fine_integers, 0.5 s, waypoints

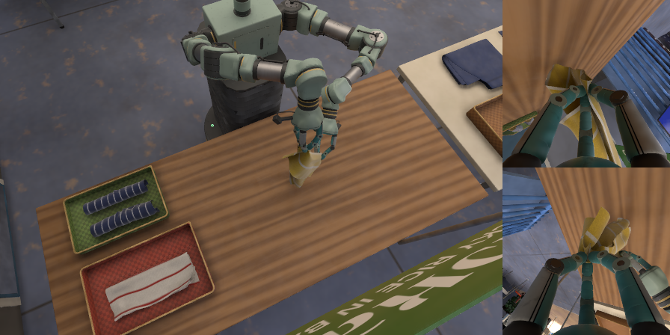R 645 -57 372, 42 -10 -90, -58 73 -35, 3, tips 0 -7 148, 9 7 147, -8 7 147. L 627 61 158, 65 -46 -61, 66 74 14, 0, tips 0 9 148, 4 -5 149, -6 -5 148. Base. Camera 937 -391 1203, -34 16 -93, 42 91 1
64483,-5731,37213,-9669,25706,-3499,339,0,-702,14782,914,688,14675,-810,687,14705,62652,6105,15775,8691,20580,-2424,7,0,940,14845,385,-547,14891,-627,-499,14810,0,0,0

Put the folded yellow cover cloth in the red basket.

63646,-10234,34986,-15504,23483,-3563,1383,0,1357,13562,-1296,-755,13110,1406,-825,13055,63078,12439,24556,15750,20932,860,2308,0,-1333,13565,-2185,1195,12804,1754,1036,12928,-1,-1,0
